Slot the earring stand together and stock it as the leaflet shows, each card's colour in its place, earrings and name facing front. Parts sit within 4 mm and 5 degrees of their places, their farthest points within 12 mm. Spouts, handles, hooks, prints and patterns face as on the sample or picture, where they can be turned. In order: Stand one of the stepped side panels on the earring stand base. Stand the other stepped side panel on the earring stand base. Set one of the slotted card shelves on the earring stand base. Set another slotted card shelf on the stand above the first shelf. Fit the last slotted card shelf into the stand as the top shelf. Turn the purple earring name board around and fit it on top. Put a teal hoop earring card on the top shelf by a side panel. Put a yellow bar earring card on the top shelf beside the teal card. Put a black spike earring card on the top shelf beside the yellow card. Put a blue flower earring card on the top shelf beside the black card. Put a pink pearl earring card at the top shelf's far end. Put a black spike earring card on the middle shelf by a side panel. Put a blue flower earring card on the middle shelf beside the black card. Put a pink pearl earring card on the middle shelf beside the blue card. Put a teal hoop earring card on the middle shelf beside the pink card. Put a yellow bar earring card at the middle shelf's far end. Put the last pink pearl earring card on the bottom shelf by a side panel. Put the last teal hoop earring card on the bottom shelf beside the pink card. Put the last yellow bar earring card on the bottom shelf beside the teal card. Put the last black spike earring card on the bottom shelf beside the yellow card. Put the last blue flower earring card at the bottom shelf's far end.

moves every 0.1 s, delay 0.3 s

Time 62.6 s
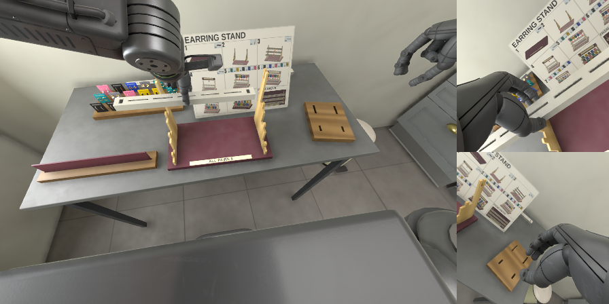C559 R588550323500600500485500599022t513522604i519556605m506557605r492534556l482532550e627539242 L476572330499600500519500402021t512479604i521446605m506445605r492467549l483468545e413501280

L525559484e540527530
L517555489
L511548492
L505538496
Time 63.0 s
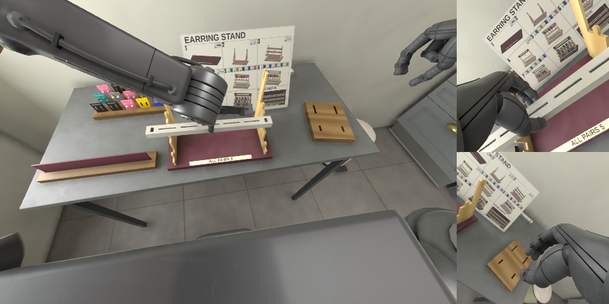C559 R588550323500600500485500599022t513522604i519556605m506557605r492534556l482532550e627539242 L489590323499600500518500402021t512479604i521446605m506445605r492467549l483468545e427505290

L502528497
L500517498
hold
hold
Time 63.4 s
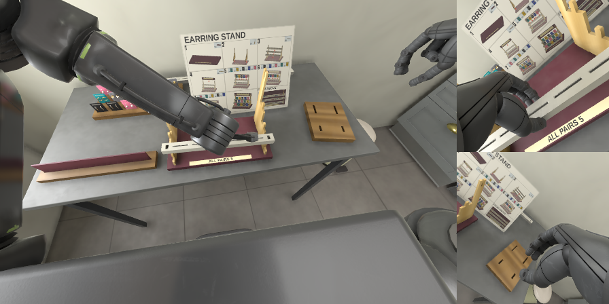C559 R588550323500600500485500599022t513522604i519556605m506557605r492534556l482532550e627539242 L493605321500600500518500402021t512479604i521446605m506445605r492467549l483468545e436515298

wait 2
L499501501
L499503503500500499500
L498504505500500498500
L498504505
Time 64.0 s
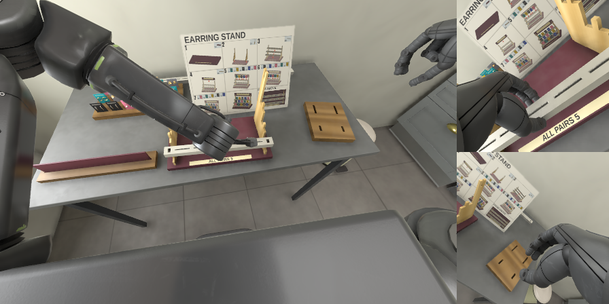C559 R588550323500600500485500599022t513522604i519556605m506557605r492534556l482532550e627539242 L493608320500600500517500402021t512479604i521446605m506445605r492467549l483468545e437518300

L498502504
hold
hold
hold
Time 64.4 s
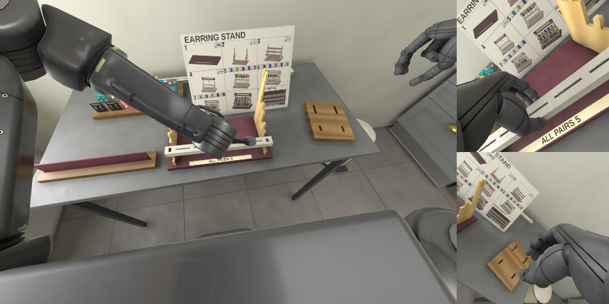C559 R588550323500600500485500599022t513522604i519556605m506557605r492534556l482532550e627539242 L493610322501600500517500402021t512479604i521446605m506445605r492467549l483468545e436519300

hold
L499500499500499500500
L499502498
L499504498
L499505499e504501501
L499505499
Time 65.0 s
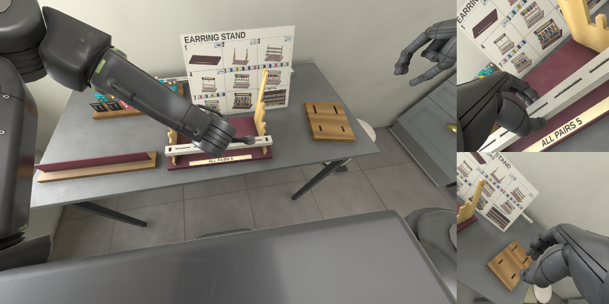C559 R588550323500600500485500599022t513522604i519556605m506557605r492534556l482532550e627539242 L493610323501600500518500402021t512479604i521446605m506445605r492467549l483468545e436520300

L499504499
hold
hold
hold
